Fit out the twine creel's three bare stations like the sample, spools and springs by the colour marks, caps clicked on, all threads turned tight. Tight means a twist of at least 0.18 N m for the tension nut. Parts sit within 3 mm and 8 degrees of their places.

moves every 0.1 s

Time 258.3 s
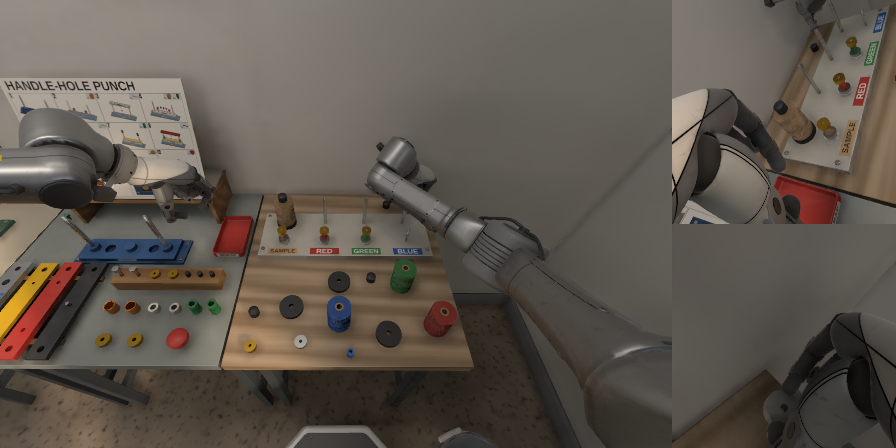C548 R561653418498599513593497536014t516530622i518571624m507548568r489546561e573604320 L425610353500600500429500429012t516469622i518429623m507453580r489457571e355529272 E500548

R497451484499491501500
R496453478499488501500e532496494
R495458472499485500500
R494464468499483500500
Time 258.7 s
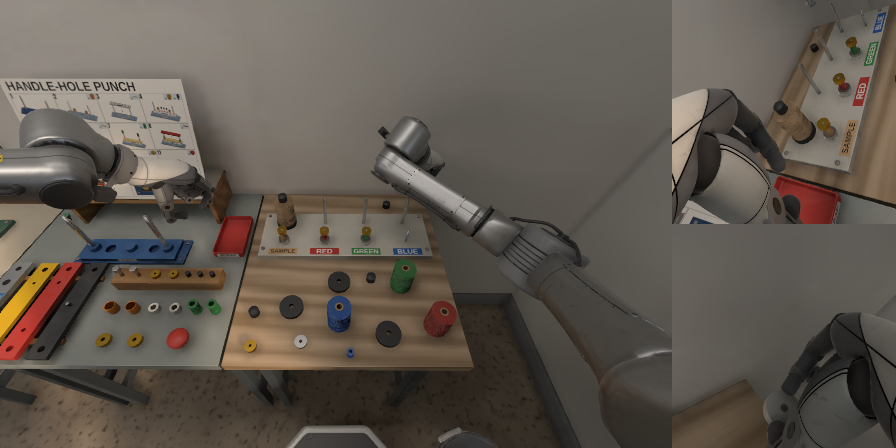C548 R558637411496599512587498550014t516530622i518571624m507548568r489546561e586603317 L425611354500600500429500429012t516469622i518429623m507453580r489457571e355529272 E500548

R493473467499481501500
R493480466498481501500
R492486466498481501500e526503485
R492492467499481501500e526503484
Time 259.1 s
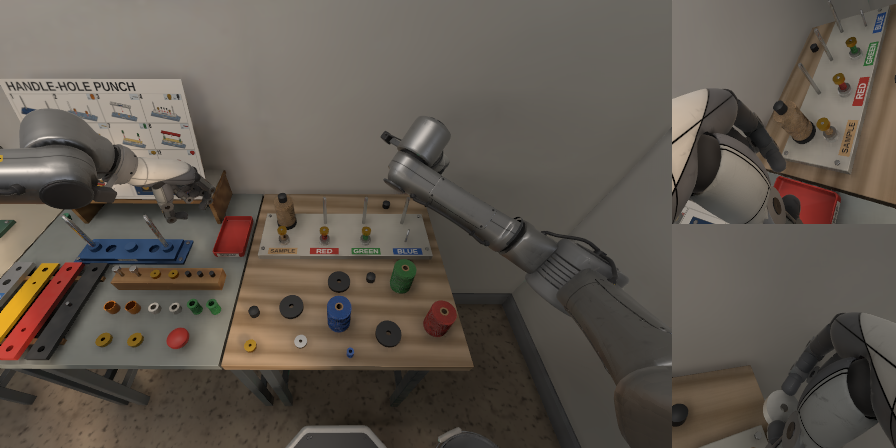C548 R554628396492599510568498573014t516530622i518571624m507548568r489546561e598605311 L425611354501600500429500429012t516469622i518429623m507453580r489457571e355529272 E500548

R493499466499481501500
R493505466499481500500
R493514467498481500500
R493523469498482501500
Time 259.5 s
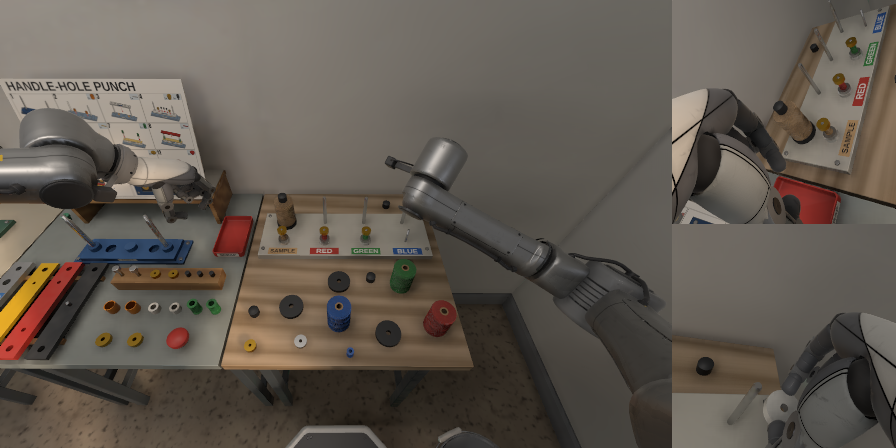C548 R551631383490599506547499588014t516530622i518571624m507548568r489546561e608608302 L425610354500600500429500429012t516469622i518429623m507453580r489457571e354529272 E500548

R494530474499485501500
R496533481499489501500e511511479
R498530488499494501500i500496498m500501500r500501500e507509485
R500523494500497501500t500504499i500497499m500500501r500500501
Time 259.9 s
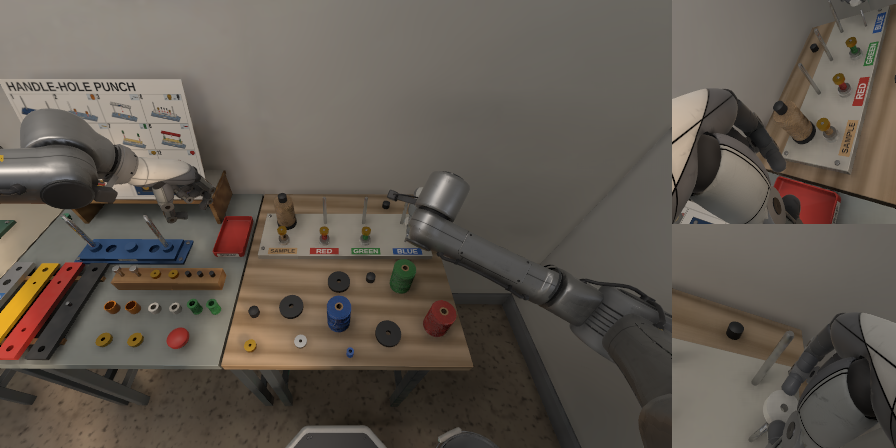C548 R549644376489599504535500594014t516530622i518571623m507548568r489546561e613613294 L425611354500600500429500429012t516469622i518429623m507453580r489457571e354529272 E500548

R499515497
Rt500502499i500498500m500499503r500499502
Rm500499503r500499503
R501499499m500500503
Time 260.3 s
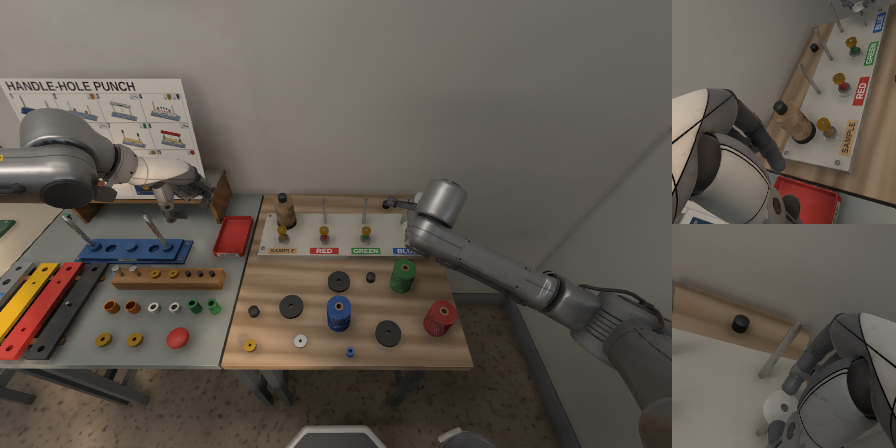C548 R549646376489599504534500594014t516530622i518572624m507547571r489545563e613615292 L425610354500600500429500429012t516469622i518429623m507453580r489457571e355529272 E500548

Rm500500502
hold
R502500499
R502501498
R502503498
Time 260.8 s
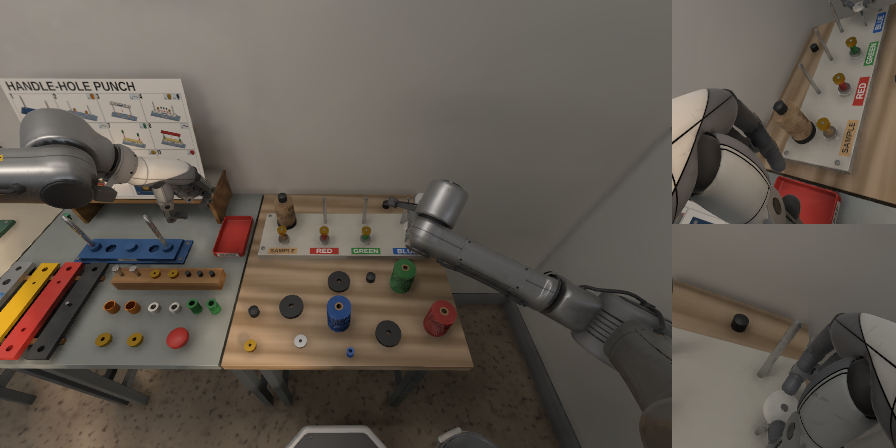C548 R549647375489599504534500594014t516530622i518572624m507547573r489545564e613615292 L425610354500600500429500429012t516469622i518429623m507453580r489457571e355529272 E500548

R501504499
R501505499
R500505499
R500506498
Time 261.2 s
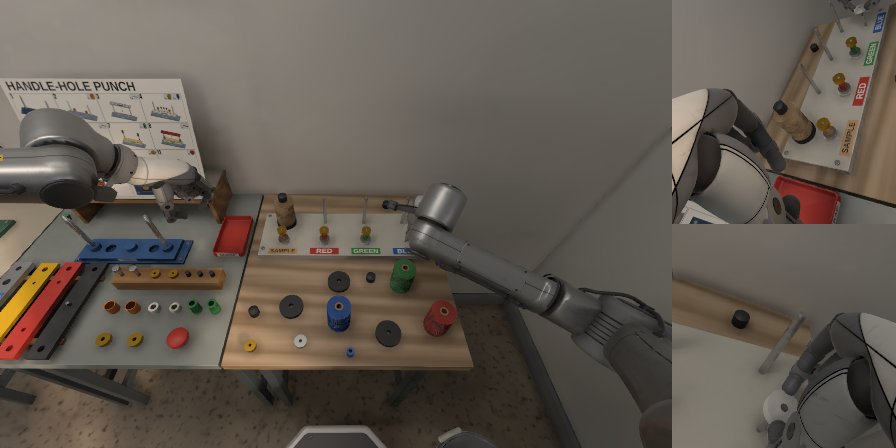C548 R550649375489599504534500594014t516530622i518572624m507547573r489545564e613616291 L425610354500600500429500429012t516469622i518429623m507453580r489457571e355529272 E500548

R500509499
R501512499
R501515499
R501519499
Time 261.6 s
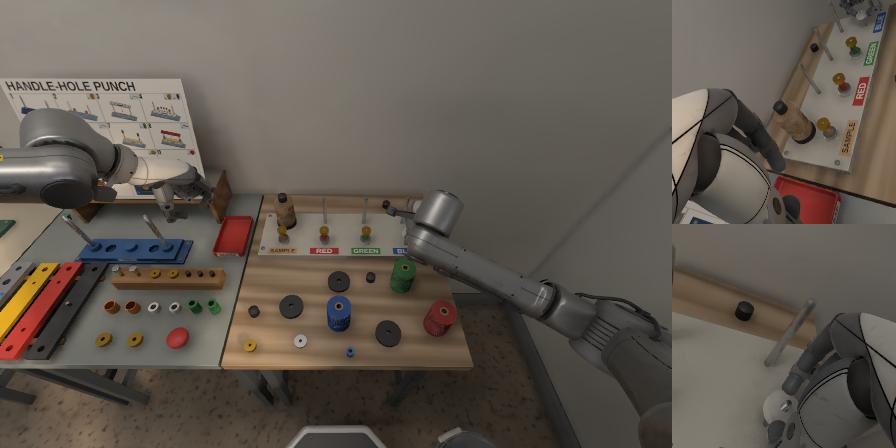C548 R550654375489599504534500594014t516530622i518572624m507547573r489545564e612617289 L425610354500600500429500429012t516469622i518429623m507453580r489457571e355529272 E500548

R501519499
R501515499e498503497
R500509499e499501500
R501505499
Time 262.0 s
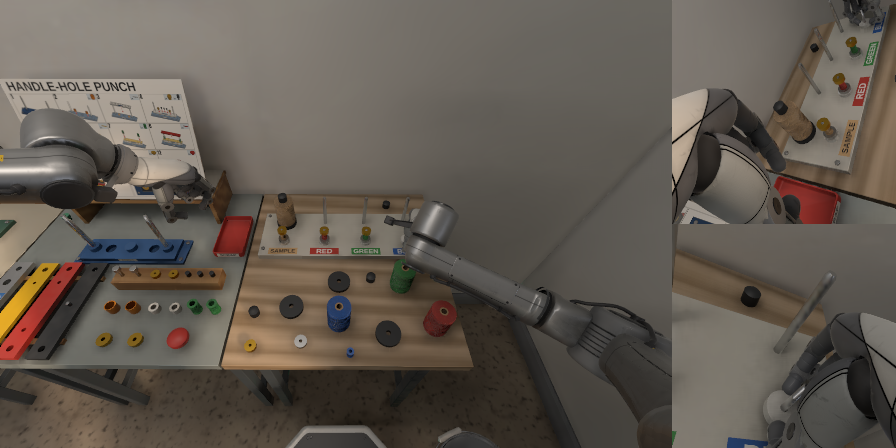C548 R550661375489599504534500594014t516529622i518572624m507547573r489545564e611619288 L425611354500600500429500429012t516469622i518429623m507453580r489457571e355529272 E500548

Rt500501500i500499500
Rt500501500i500500501
R501499499t500499500i500501500
hold
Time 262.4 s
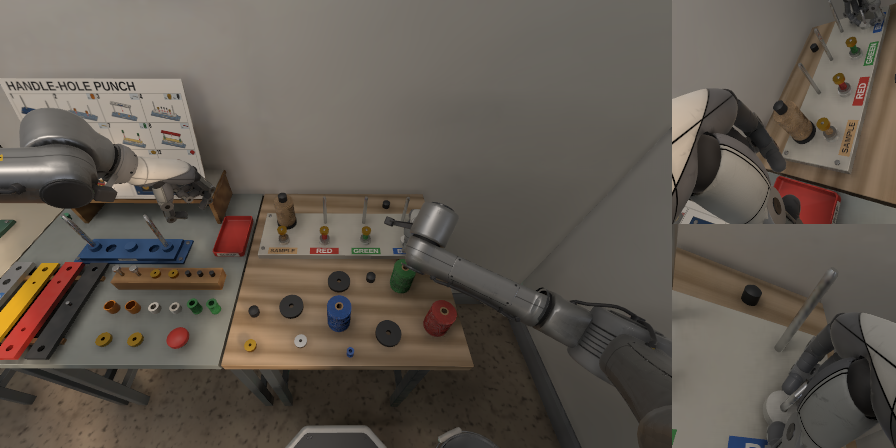C548 R550661375489599504534500594015t516529622i518573624m507547573r489545564e612619288 L425610354500600500429500429012t516469622i518429623m507453580r489457571e355529272 E500548

Rt500499500i500502500
Rt500498500i500502500
R500499499t499495500i499506500
Ri499507500m500500504r500499503
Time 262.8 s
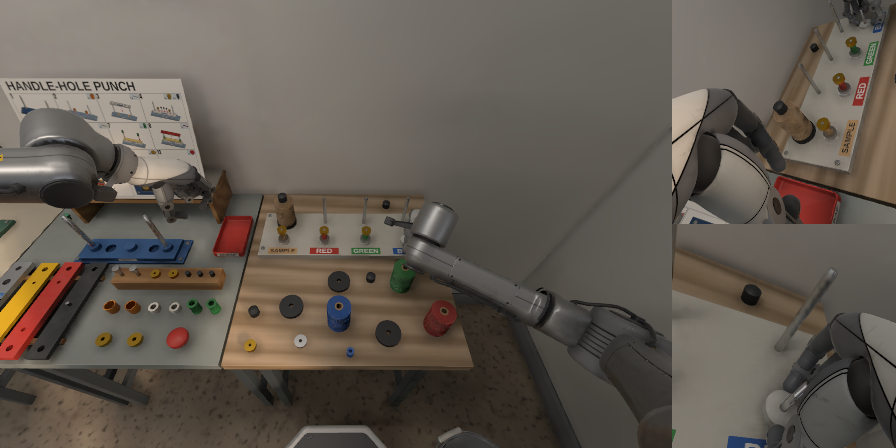C548 R550661375489599504534500594020t516525622i517576624m507547573r489545564e612619288 L425610354500600500429500429012t516469622i518429623m507453580r489457571e355529272 E500548

Rt500497500m500500505r500499505
R500499499m500500505r500499505
Ri500501499m500500504r500500504
R500499499
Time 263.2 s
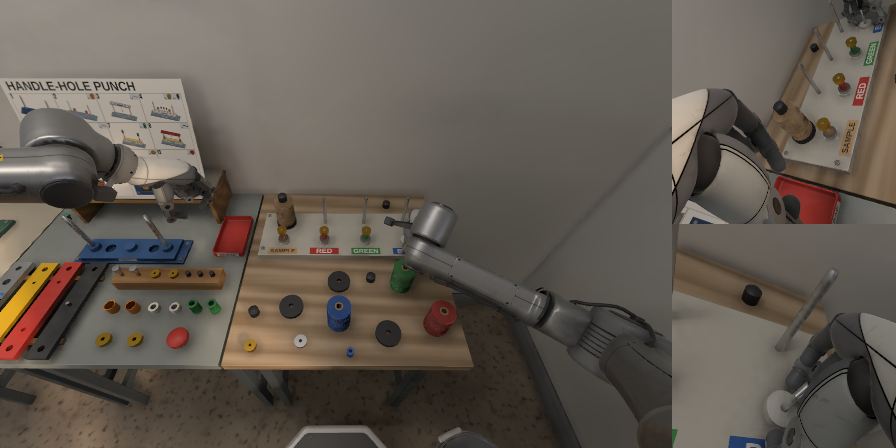C548 R549661375489599504534500594024t515524622i517580623m507547579r489544570e612619288 L425610354500600500429500429012t516469622i518429623m507453580r489457571e355529272 E500548

Ri500498500
hold
R500498499
R500489499i500499500
R499479499500499500500t500501500i500498500
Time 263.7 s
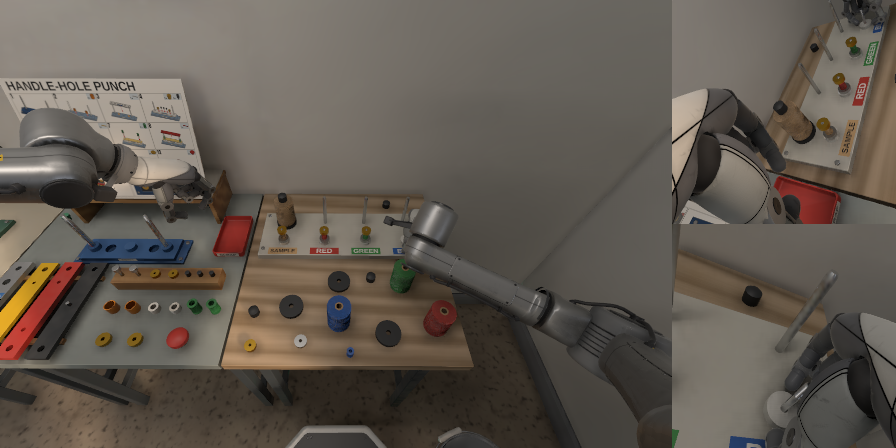C548 R549659375488599504534500594023t515524622i517578624m507547580r489544571e612619288 L425610354500600500429500429012t516469622i518429623m507453580r489457571e354529272 E500548

R494468496500495500500t500503499i500497499
R487461493500490500500t500501500i500499500
R481461490500485500500e507481514
R477467487500482500500
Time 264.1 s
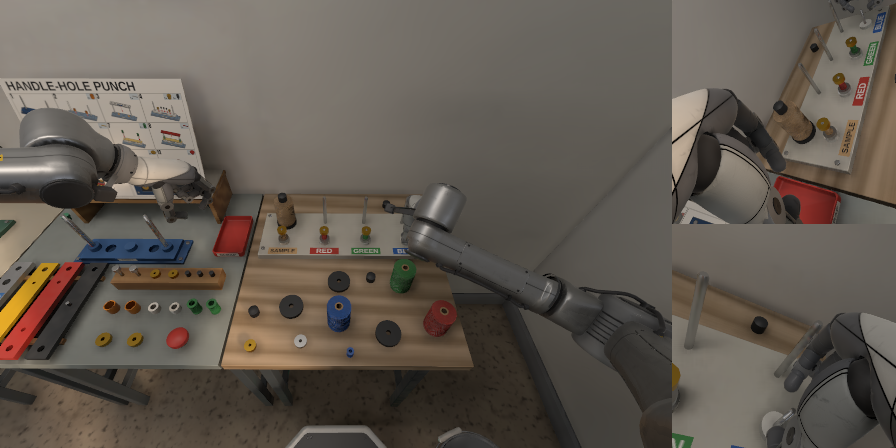C548 R544645373488599503522499598021t516525622i517576623m507547580r489544571e614614292 L425610354500600500429500429012t516469622i518429623m507453580r489457571e355529272 E500548

R476474484499480500500
R476478483499480500500
R475481483500480500500
R475484481500480501500
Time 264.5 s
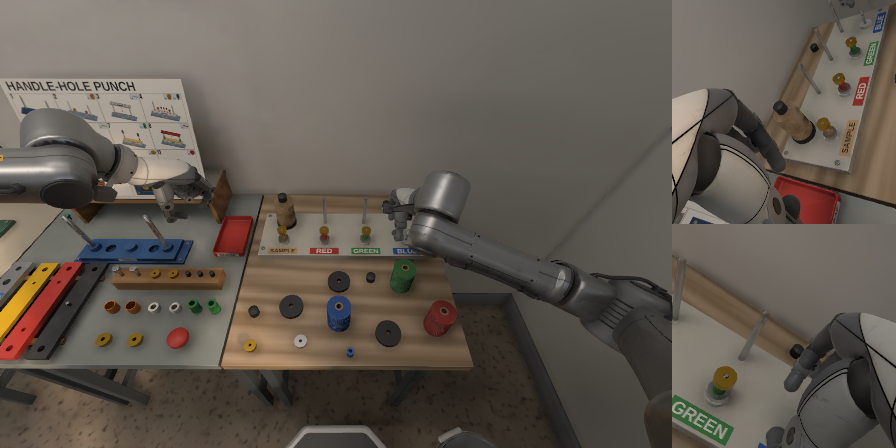C548 R534636366489599500494499600021t515525622i517577624m507547580r489544571e615609296 L425610354500600500429500429012t516469622i518429623m507453580r489457571e355529272 E500548

R475487480499481501500
R475488479499481501500
R475490478499480500500
R476491477500480500500
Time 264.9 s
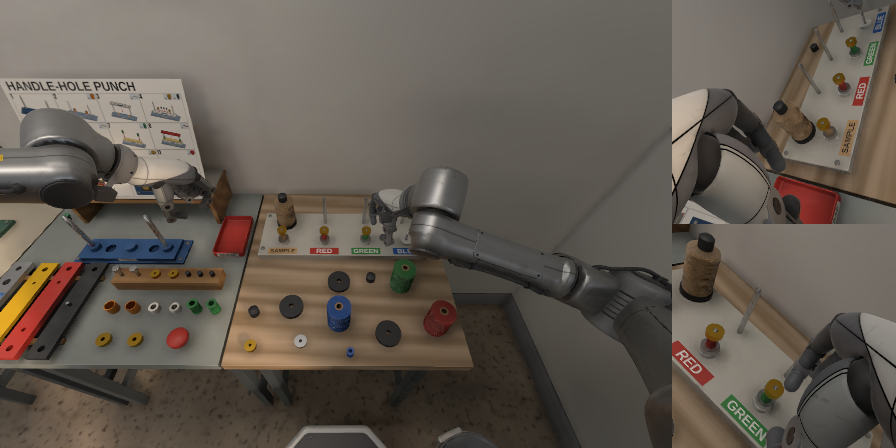C548 R523631358489599496467500594021t515525622i517577624m507547580r489544571e615606299 L425610354500600500429500429012t516469622i518429623m507453580r489457571e355529272 E500548

R476493476500481501500
R475494475499481501500
R475495475499480500500
R475496474500480501500e494493510
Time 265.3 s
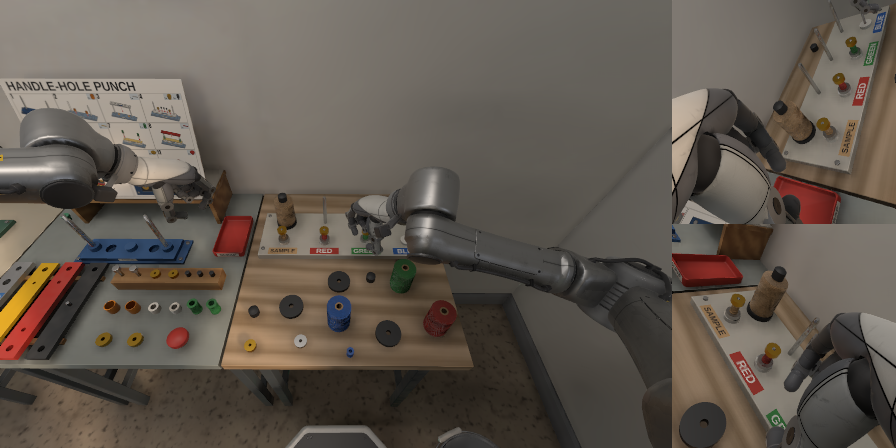C548 R513629348491599493443500582021t515525622i517577624m507547580r489544571e613604302 L425610354500600500429500429012t516469622i518429623m507453580r489457571e355529272 E500548

R475499473500481501500
R475500472499481501500
R475502470499480500500
R475502470500480501500
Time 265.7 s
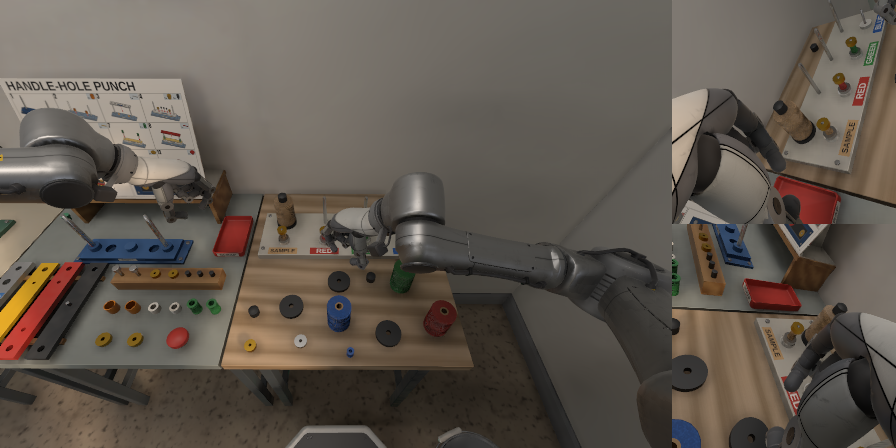C548 R504629338492599491425500566021t515525622i517577624m507547580r489544571e610602306 L425610354500600500429500429012t516469622i518429623m507453580r489457571e355529272 E500548

R475505469500481501500
R475507468499481501500
R475511467499481500500
R475514466500481500500
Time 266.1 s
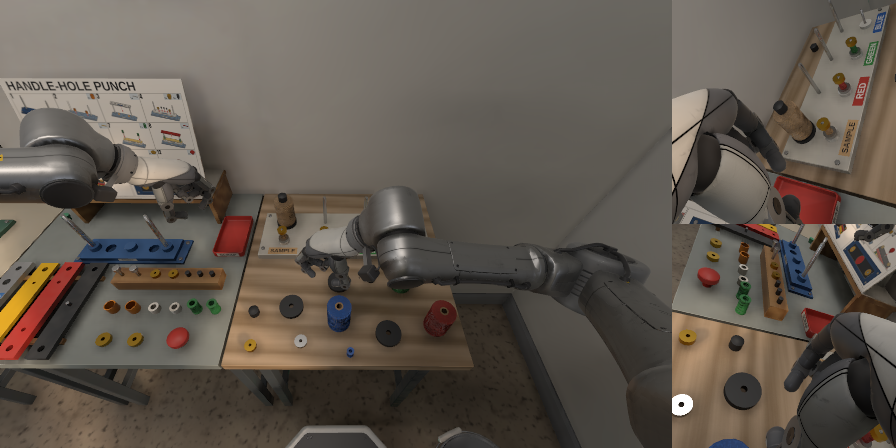C548 R492632324496599489408500540021t515525622i517577624m507547580r489544571e603604309 L425610354500600500429500429012t516469622i518429623m507453580r489457571e355529272 E500548

R476520465500481500500
R477526466500482501500
R481532470499485501500
R486536476499488501500
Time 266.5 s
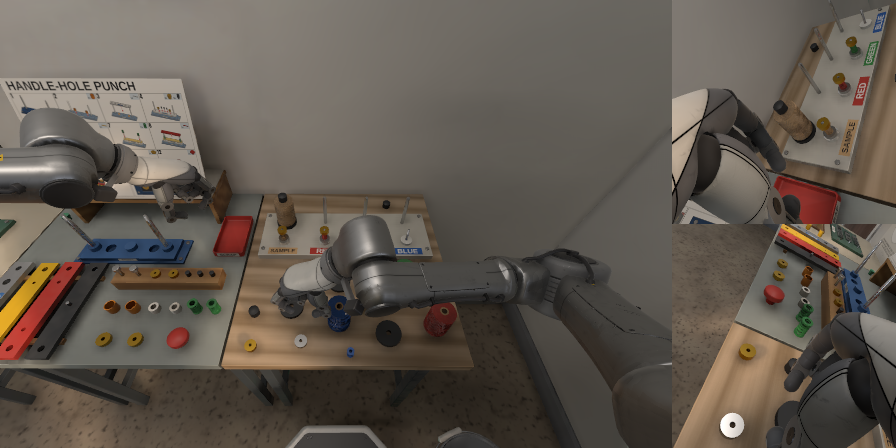C548 R483643311498599488401500516021t515525622i517577624m507547580r489544571e595609310 L426610354500600500429500429012t516469622i518429623m507453580r489457571e355529272 E500548

R492539485500493500500
R497539492500497500500
R500533496
R501524499
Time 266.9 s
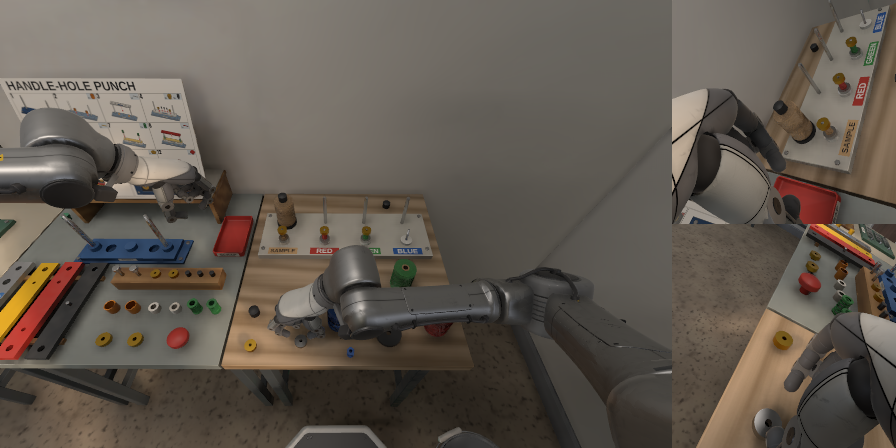C548 R480658307499599487400500509021t515525622i517577624m507547580r489544571e593616305 L426610354500600500429500429012t516469622i518429623m507453580r489457571e355529272 E500548

R501513499
hold
hold
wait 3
R502499500
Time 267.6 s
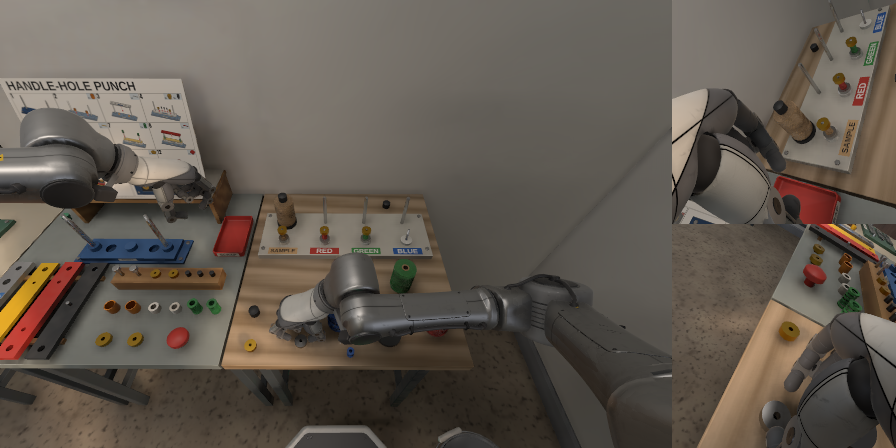C548 R480662307499599487400500509021t515525622i517577624m507547580r489544571e593618303 L426610354500600500429500429012t516469622i518429623m507453580r489457571e355529272 E500548

hold
hold
hold
R500503499501500501500
R500507499501500503500
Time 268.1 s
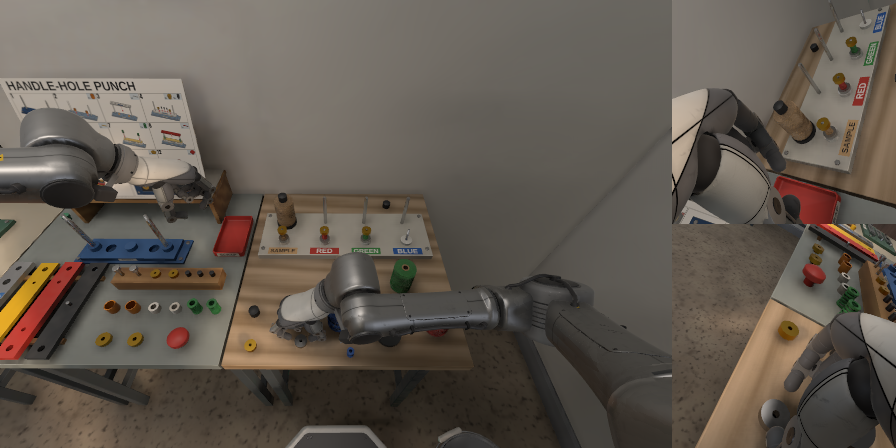C548 R481662307499599488400500509021t515525622i517577624m507547580r489544571e593618303 L426610354500600500429500429012t516469622i518429623m507453580r489457571e355529272 E500548

R501509499
R501509500
R501507499
R500505499
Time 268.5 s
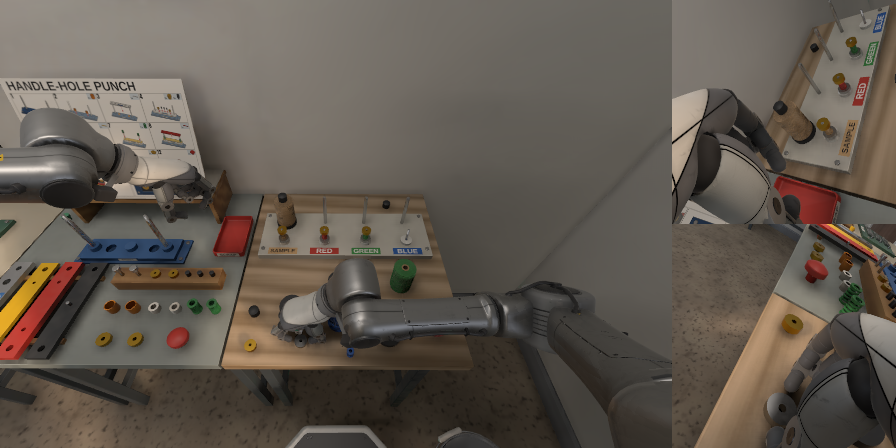C548 R480665307497599488400498509021t515525622i517577624m507547580r489544571e594620301 L425610354500600500429500429012t516469622i518429623m507453580r489457571e355529273 E500548

R501504499
Rt500501501i500499500
Rt501505501i501495501
R501504499t501508501i501492501
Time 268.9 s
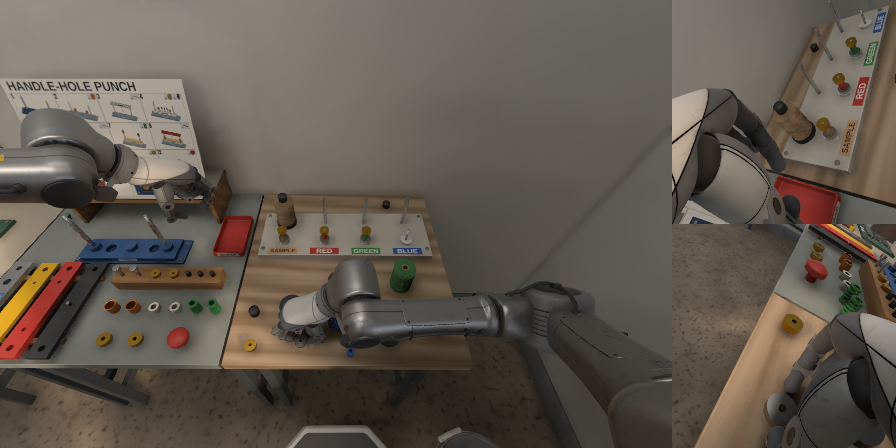C548 R480666307496599488400497509019t516526622i518574623m507547580r489544571e594620301 L425610354500600500429500429012t516469622i518429623m507453580r489457571e355529273 E500548

Rt502511501i501489501
Rt501504501i500499500
Rt500502500i500497499m500500499
Rt500504499i501495498m500500496r500500497
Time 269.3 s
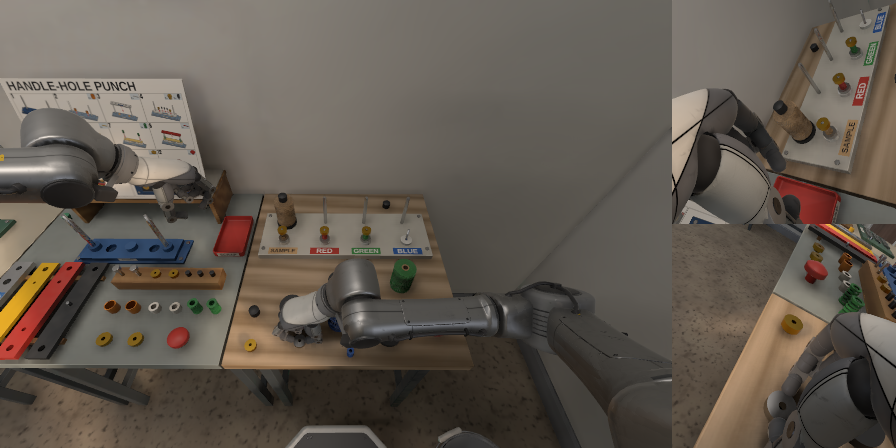C548 R480666308496599488400497509011t517532622i518571623m507547580r489544571e594620301 L425610354500600500429500429012t516469622i518429623m507453580r489457571e355529273 E500548

Rt500503499i501494498
Rt500504499m500500497r500500497
Rt500504500m500500497r500500497
hold
Rt500504500m500500497r500500497
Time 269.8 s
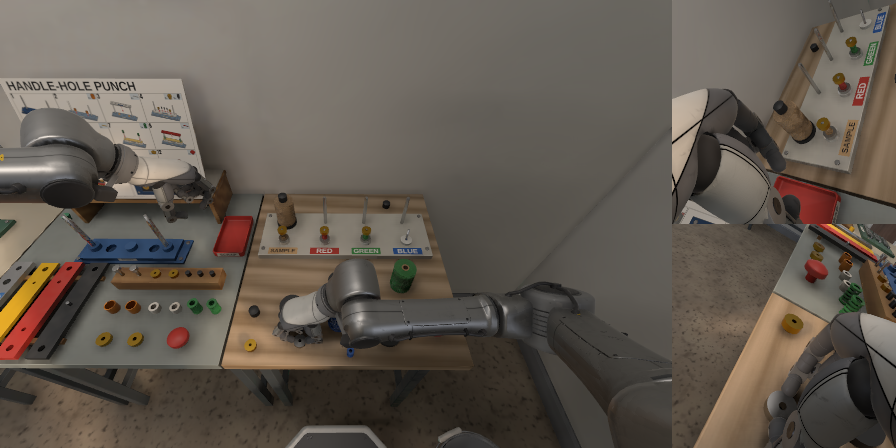C548 R480666307496599488400497509011t517532621i518569623m507547574r489544566e594620301 L426610354500600500429500429012t516469622i518429623m507453580r489457571e355529273 E500548

Rt500504500m500500497r500501497
hold
Rt500504500m500500497r500501497
R502502498
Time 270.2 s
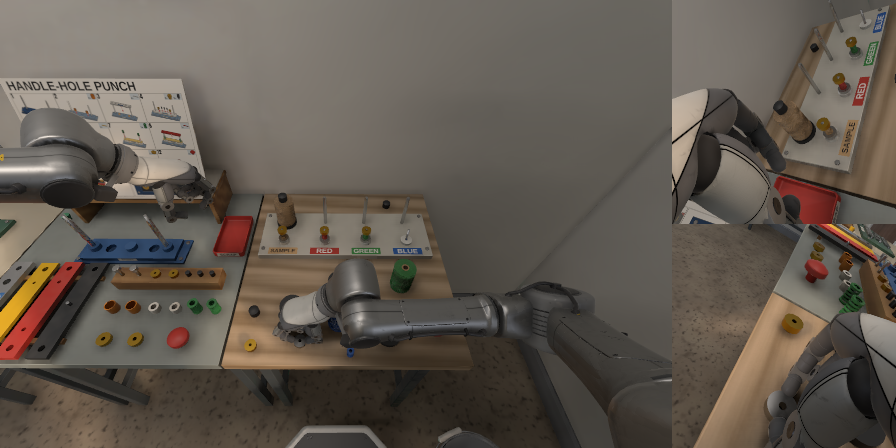C548 R480666307496599488400497509011t517532621i518569623m507547571r489545563e594620301 L426610354500600500429500429012t516469622i518429623m507453580r489457571e355529273 E500548

R502496498t500504500m500501497r500501498
R502488498
R501474499
R501463499
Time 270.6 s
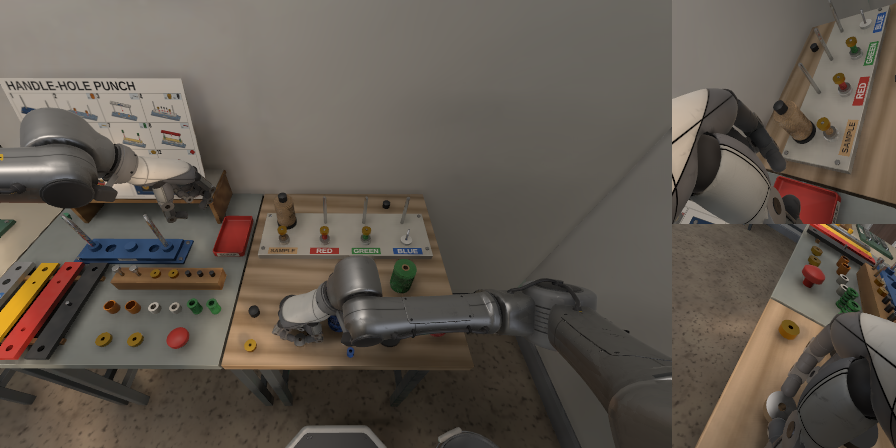C548 R481661307497599488400498509011t517531622i518569623m507548568r489546561e594618302 L426610354500600500429500429012t516469622i518429623m507453580r489457571e355529272 E500548

R501459500t500505499i500495499
R504461502t500504499i500496500m500500501
R511467510500501500500t500505499i501495499
R520473518500503500500t500504499i501496499r500500501
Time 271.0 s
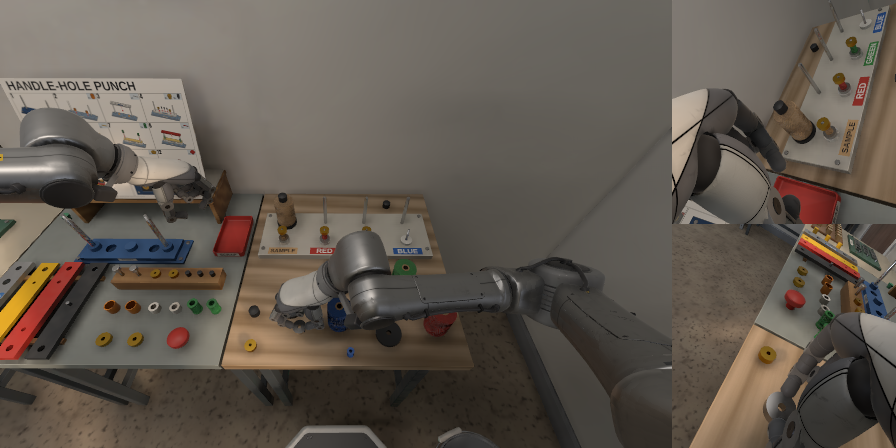C548 R482646309496599489400497509011t516531622i518569624m507548569r489546561e596611308 L426610354500600500429500429012t516469622i518429623m507453580r489457571e355529272 E500548

R529479527499504499500t500505499i501495498
R536482534499505499500t500503499i500497499m500500501
R539486537500505500500t500502499i500498499m500499502r500499502
R540490538500506500500t500502499m500499503
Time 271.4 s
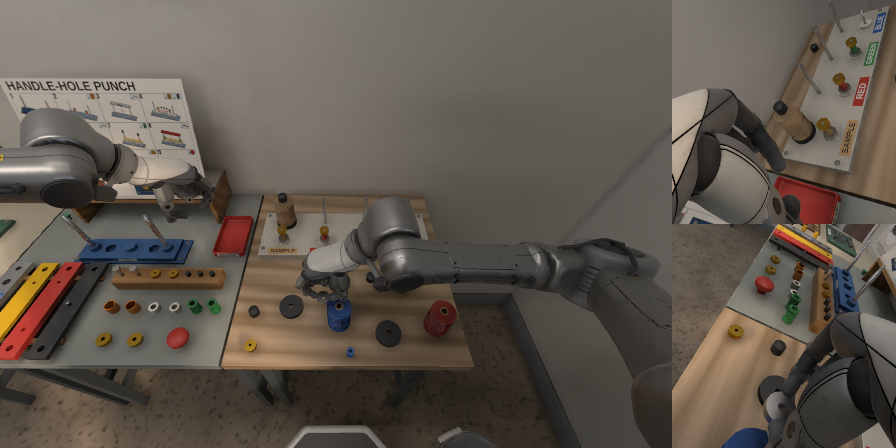C548 R495638322496599488401498516012t516531622i518569624m507548570r489546562e608599309 L426610354500600500429500429012t516469622i518429623m507453580r489457571e355529272 E500548

R540493538500506500500t500502499r500499502
R541496539500506499500m500500502r500500502
R541498539500506499500t500503499
R541499539500506499500i501496499
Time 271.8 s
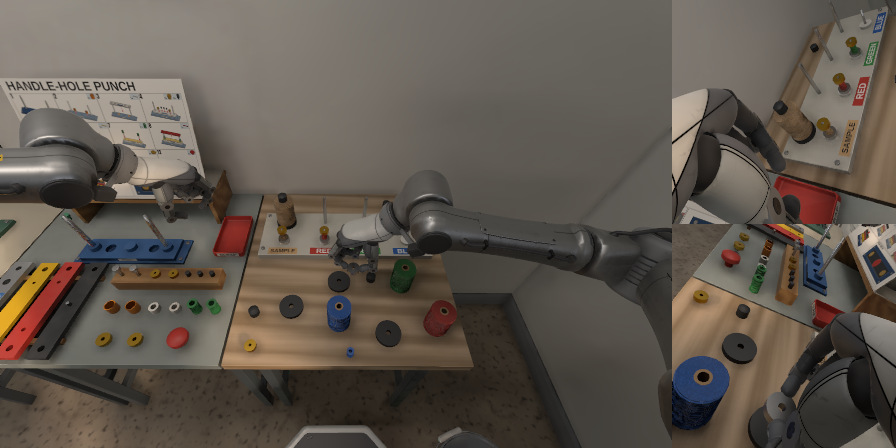C548 R512636338496599489403498524012t516531622i518570624m507547573r489545565e620590305 L425610354500600500429500429012t516469622i518429623m507453580r489457571e355529272 E500548

R541500538500505499500t500504499m500500499r500500499
R540501538500505499500t500505499i501495498m500500498r500500498
R540503538501506499500t500505499m500501497r500501497
R540505538501506499500t500505499i501495498
